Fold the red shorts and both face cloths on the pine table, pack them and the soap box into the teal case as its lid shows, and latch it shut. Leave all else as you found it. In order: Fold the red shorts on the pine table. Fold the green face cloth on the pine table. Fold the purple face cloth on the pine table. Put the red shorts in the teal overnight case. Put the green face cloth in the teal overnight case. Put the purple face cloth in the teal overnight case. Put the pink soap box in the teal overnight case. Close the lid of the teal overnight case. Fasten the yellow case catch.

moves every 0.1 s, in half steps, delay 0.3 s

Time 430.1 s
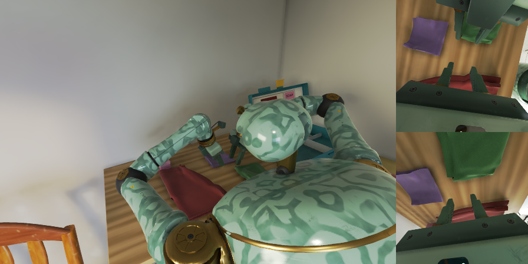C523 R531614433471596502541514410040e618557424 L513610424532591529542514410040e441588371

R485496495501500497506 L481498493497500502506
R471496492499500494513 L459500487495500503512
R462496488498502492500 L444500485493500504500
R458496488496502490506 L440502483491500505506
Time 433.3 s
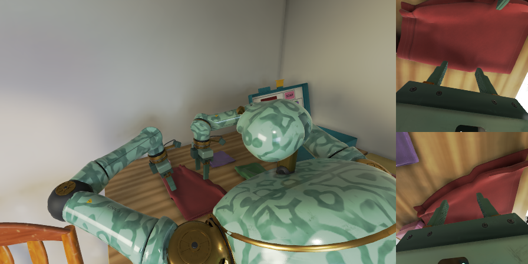C523 R495620421492600496541499409067e570557419 L463621407519598509541500409066e419574338

hold
R499508498 L499506498
R499516498 L501514497
R501520497 L502520499
R501520497 L500520500
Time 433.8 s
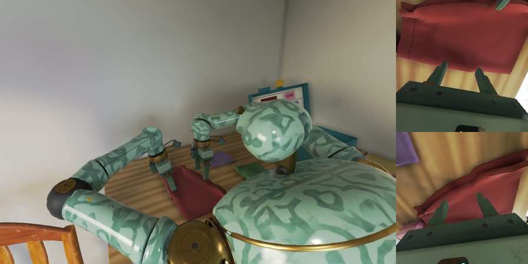C523 R495620421492600496541500409067e570557419 L463621407519598509541500409066e419572338

R498522497 L500522500
R498524497 L502524499
R499524498 L502524499
R499522498 L502522499
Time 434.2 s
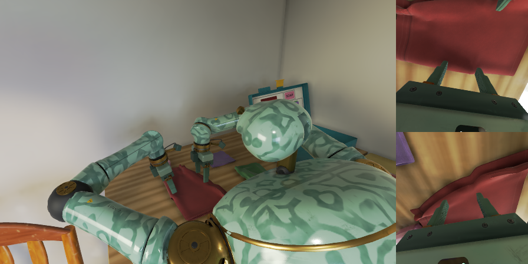C523 R494624420492600496540499409067e570559419 L463625407519598509541500409066e419575338

R501522497 L502520499
R501518497 L502516499
R500508500501500502497 L500510500
L499506498
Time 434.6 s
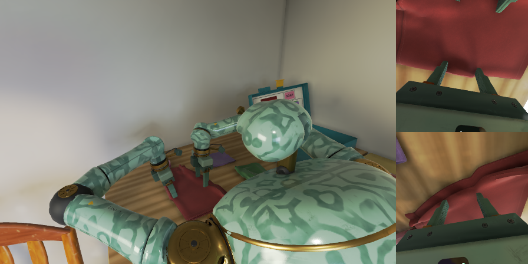C523 R494629420492600496541500409067e569562420 L463631407519598509541500409066e418577339

R500504500
hold
hold
hold
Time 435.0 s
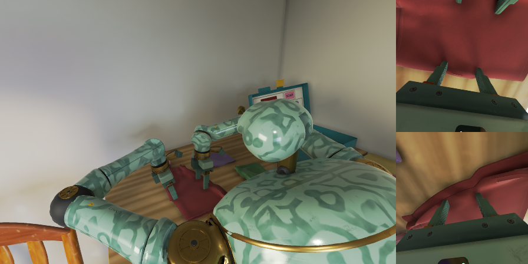C523 R494631420492600496540500409064e569563421 L463632407519598509541500409065e418578339

R500504500502500499494 L499506498500500500492
hold
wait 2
R500504500500498500493 L500506500498500501493
hold
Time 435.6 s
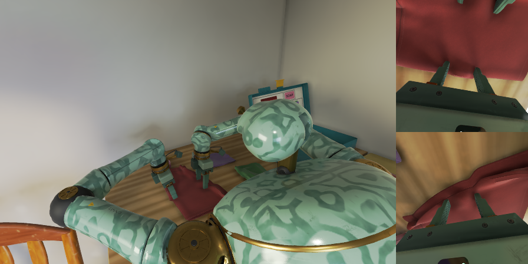C523 R494631420492600497540500408058e569563421 L463632407519598509541500409058e418578339

L500504500500500500500
hold
R500504500500500500492 L500504500500500500493
hold
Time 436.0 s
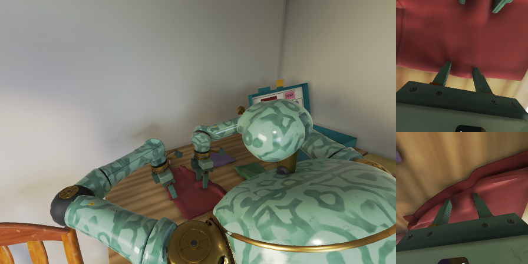C523 R494631420492600496541500409052e569563421 L463632407519598508541500409051e418578339

hold
hold
R500506500501500502493 L500504500500500500493
hold
R500504500500500500500
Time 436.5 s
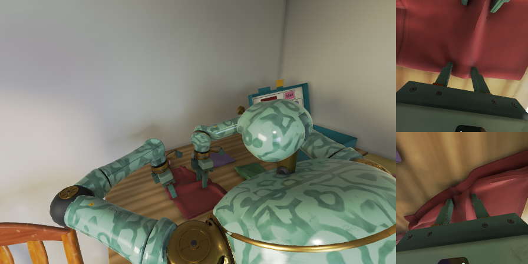C523 R494631420492600496541500409044e569563421 L463632407519598509541500409045e418578339

hold
R500506500500500500493 L499504498500500500492
hold
hold
